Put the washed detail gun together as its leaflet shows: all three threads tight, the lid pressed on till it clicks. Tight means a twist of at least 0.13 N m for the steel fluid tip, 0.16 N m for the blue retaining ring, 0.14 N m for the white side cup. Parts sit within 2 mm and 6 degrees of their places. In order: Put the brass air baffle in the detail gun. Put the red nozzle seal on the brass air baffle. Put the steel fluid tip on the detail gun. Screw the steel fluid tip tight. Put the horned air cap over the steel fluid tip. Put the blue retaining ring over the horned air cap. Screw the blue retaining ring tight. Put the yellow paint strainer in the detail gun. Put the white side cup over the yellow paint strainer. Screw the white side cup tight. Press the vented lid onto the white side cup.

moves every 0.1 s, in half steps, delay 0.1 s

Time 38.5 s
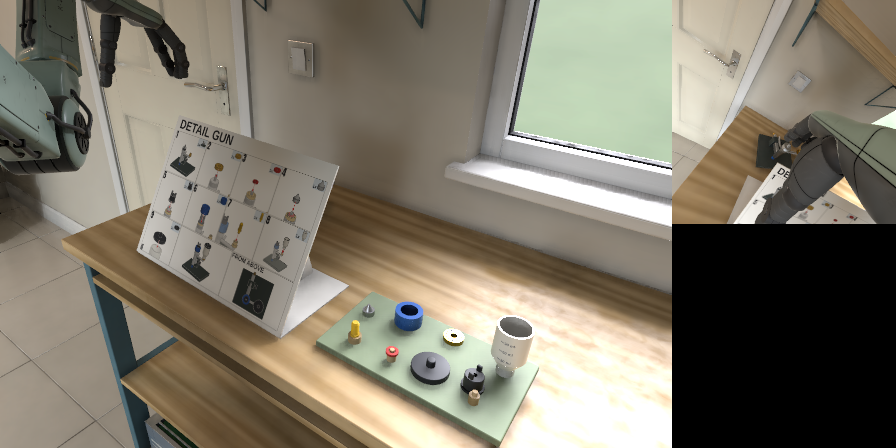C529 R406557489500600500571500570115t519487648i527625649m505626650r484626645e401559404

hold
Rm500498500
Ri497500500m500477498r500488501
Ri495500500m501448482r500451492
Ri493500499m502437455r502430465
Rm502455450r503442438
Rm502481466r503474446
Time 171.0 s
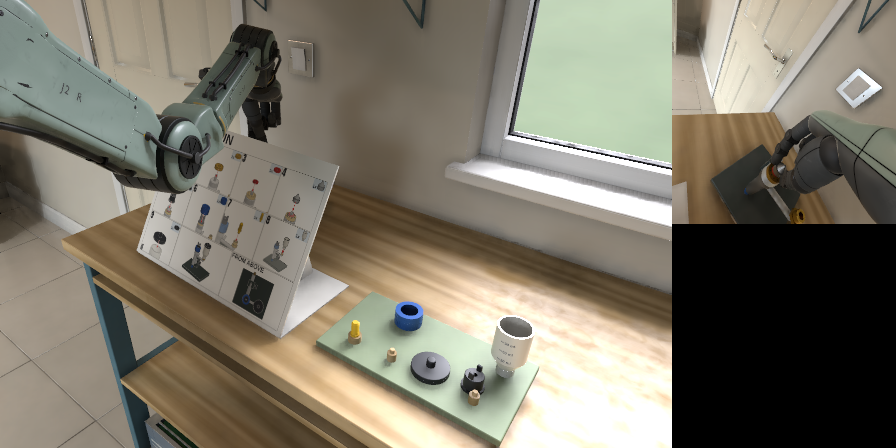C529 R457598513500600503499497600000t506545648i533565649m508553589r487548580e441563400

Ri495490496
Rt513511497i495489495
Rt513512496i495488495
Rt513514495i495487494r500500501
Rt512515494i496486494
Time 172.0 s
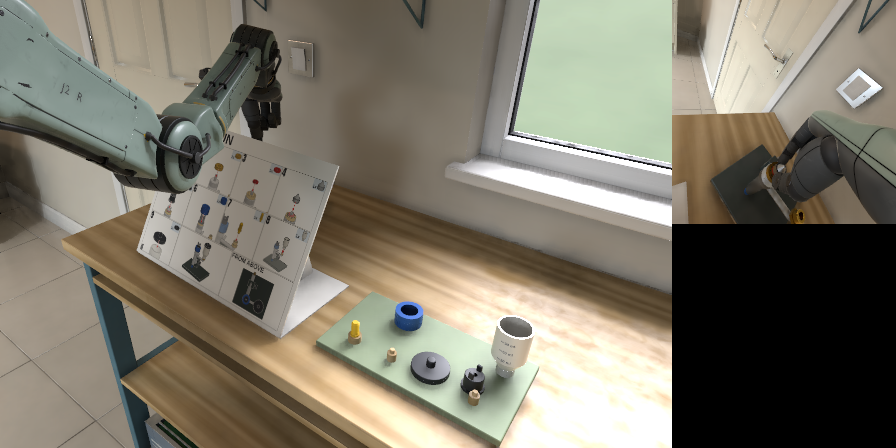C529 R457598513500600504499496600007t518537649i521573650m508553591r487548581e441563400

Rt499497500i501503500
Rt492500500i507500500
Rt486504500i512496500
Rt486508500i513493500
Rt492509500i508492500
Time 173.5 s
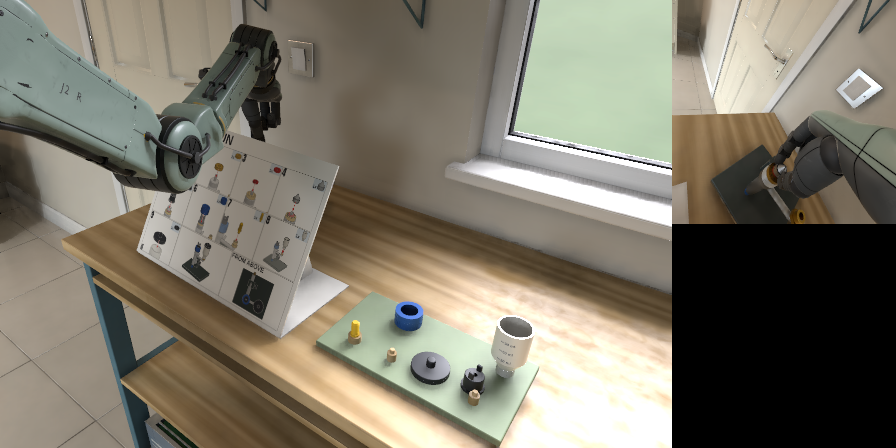C529 R457598513500600503499497600001t509541648i526569650m508553591r487548581e441563400

R503498498500500500500t516516495
Ri499486495
R499498498t509497500i499503500
Rt506494500i499505500
Rt504494501i499505500
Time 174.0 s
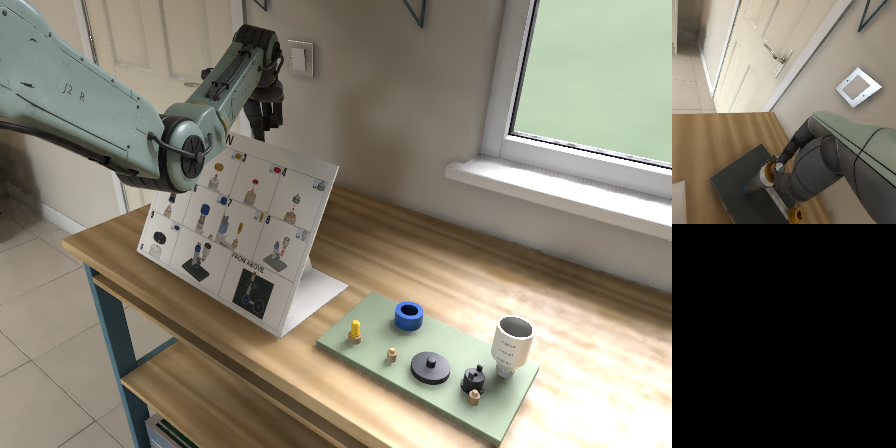C529 R458598513500600503498497600006t517538648i522573650m508553591r487548581e441563400

Rt496498500i504502500
Rt488502500i510498500
Rt485507500i514494500
Rt489509500i510492500
Rt498510500i503491499
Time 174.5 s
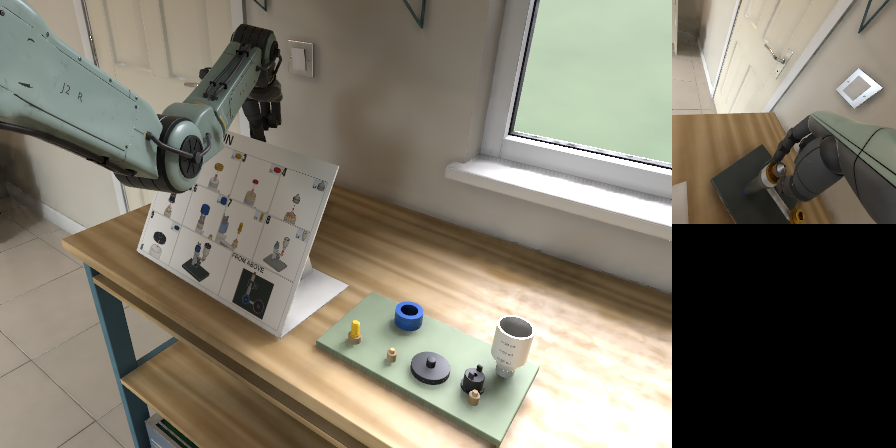C529 R457598513500600503499497600005t506538649i534572650m508553591r487548581e441563400

Rt508512499i496488497
Rt512514498i493485495
Rt514509499i494490497
hold
Rt514509498i495490495
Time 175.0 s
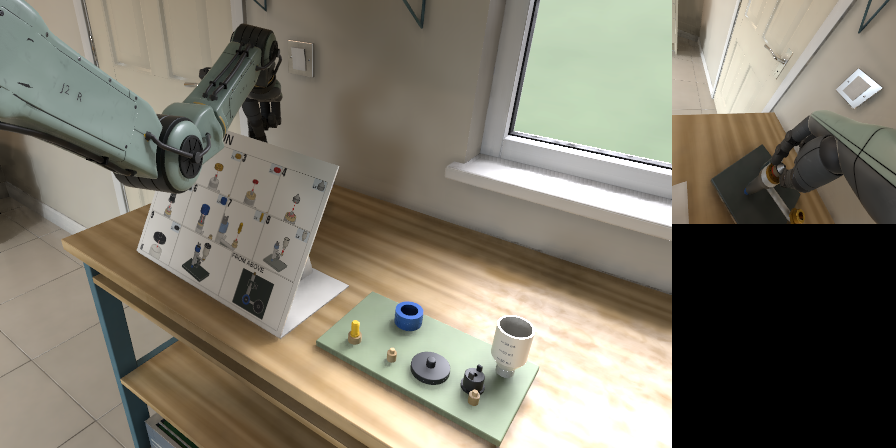C529 R457598513500600503498497600000t506545649i532566650m508553591r487548581e441563400

Rt515510497i495490495
Rt516511496i495489494
Rt517512496i495488495
Rt516513496i495487495
hold
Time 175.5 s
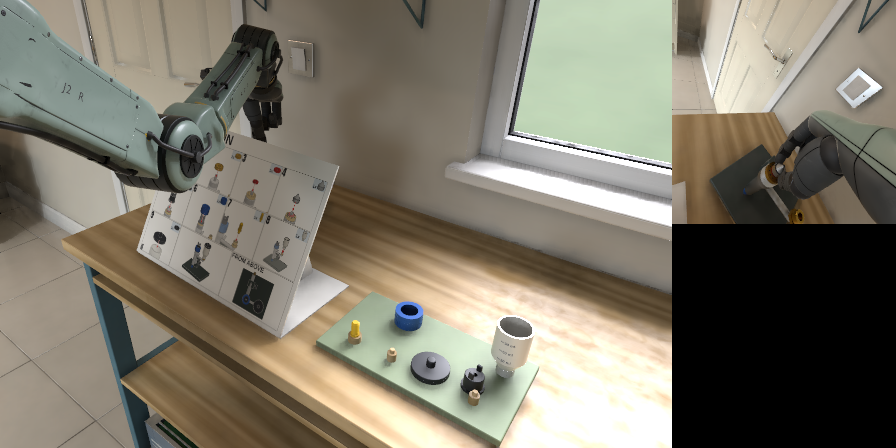C529 R458598514500600504498496600000t509542648i527570650m508553591r487548581e441563401

hold
Rt508495501i498502500
Rt508492501i498505500
Rt508492501i499506500
Rt500497500i502503500
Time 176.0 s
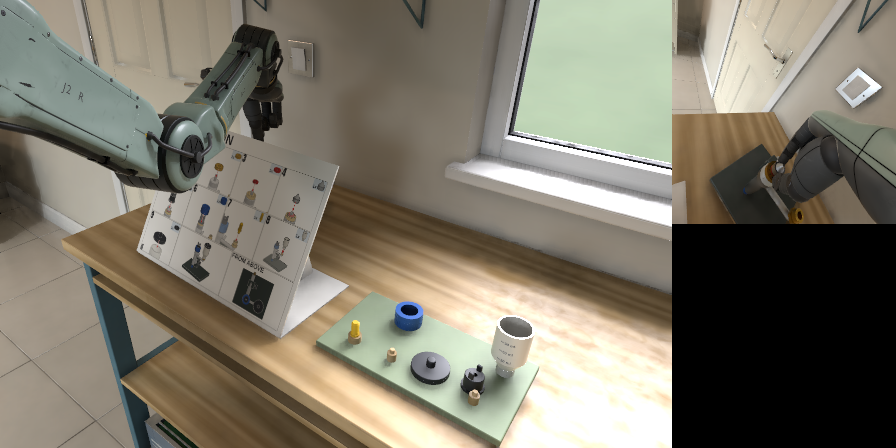C529 R457598513500600504498496600010t520536649i521575650m508553591r487548581e441563400

Rt491500500i508500500
Rt486505500i513495500
Rt487508500i513492500
Rt494509499i506492499
Rt503511499i498489497
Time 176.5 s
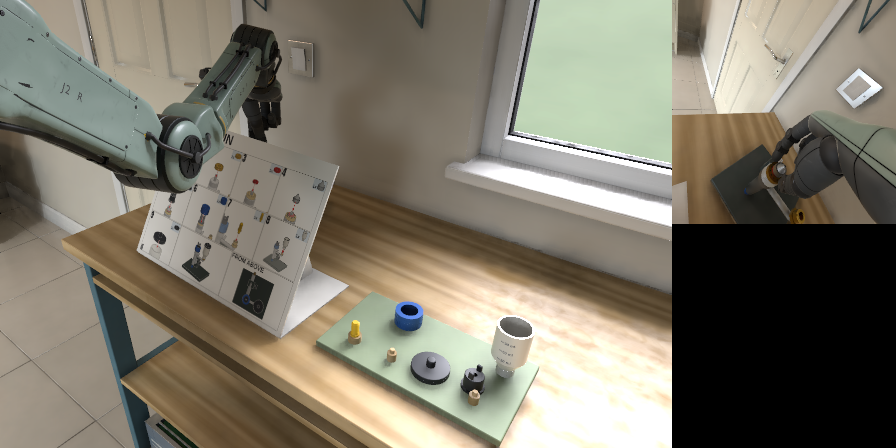C529 R457598513500600503499497600003t505540649i536570650m508553591r487548581e441563400

Rt511514498i493486495
Rt512514498i493486495
Rt514509499i495491497
hold
Rt515509498i496491496
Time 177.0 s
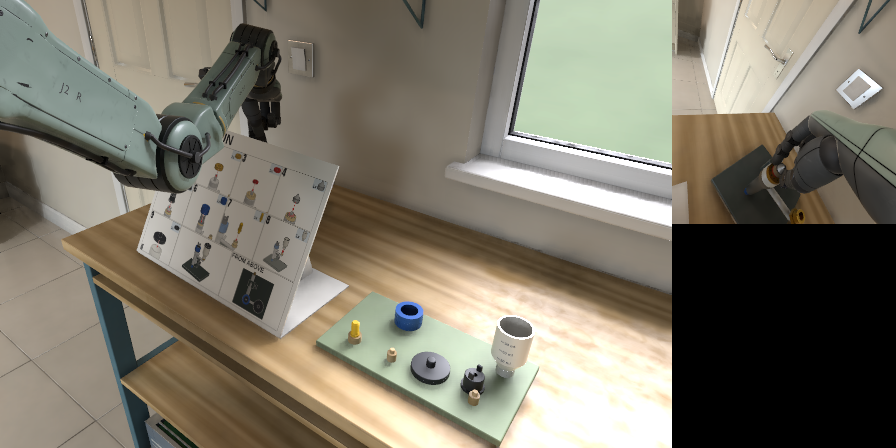C529 R457598513500600503498497600000t507544649i532566650m508553591r487548581e441563400

Ri495490495
Rt515511497
Rt515512496i495489495
Rt516513496
Ri497488495
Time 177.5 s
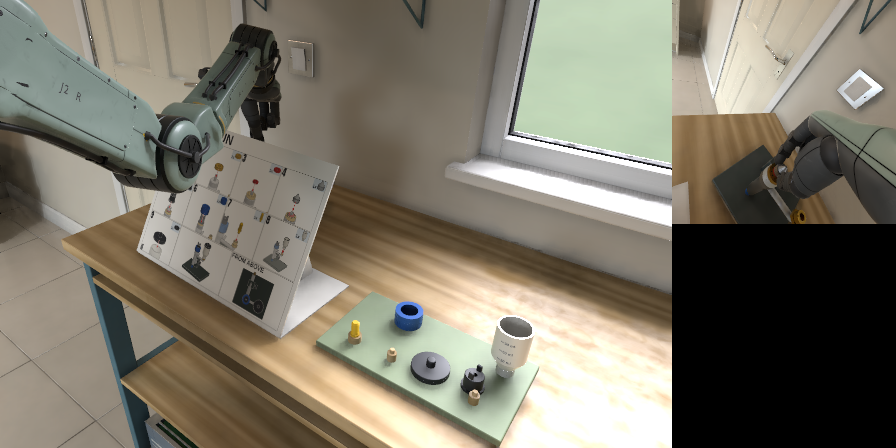C529 R456598513499600503498497600002t512540649i527568650m508553591r487548581e441563401

Ri498488495
Rt503498500i499505500
Rt502495500i501506500
Rt499496500i502504500
Rt495499500i505501500
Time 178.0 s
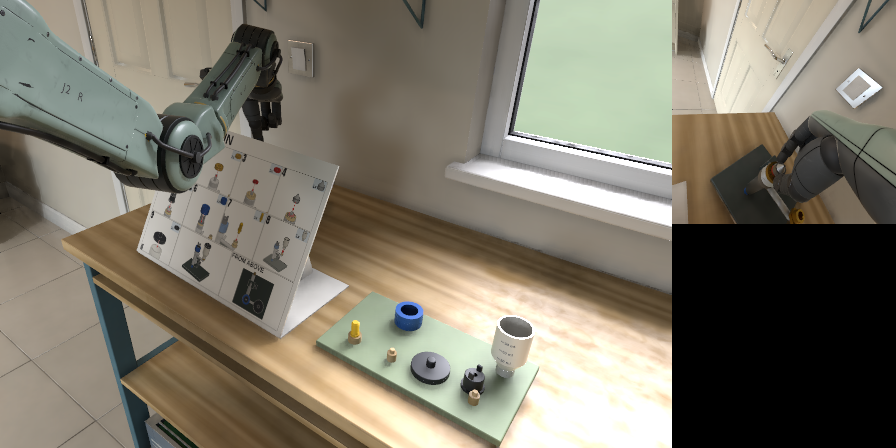C529 R457598513500600503499497600010t515535649i525575650m508553591r487548581e441563400

Rt491504500i509497500
Rt490507500i510494500
Rt494508500i506493500
Rt501509499i499491498
Rt509513498i494487496
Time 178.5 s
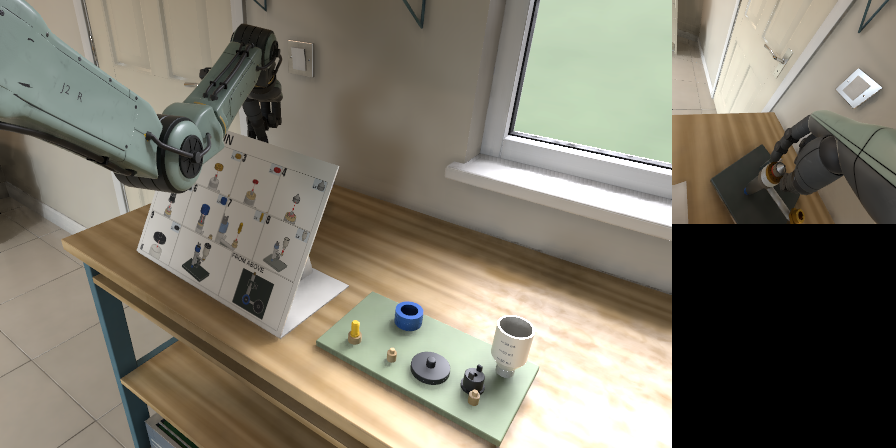C529 R457598513500600503499497600000t504544649i536567649m508553591r487548581e441563400

Rt513514497i493485495
Rt514508499i495490497
hold
hold
Ri496490496
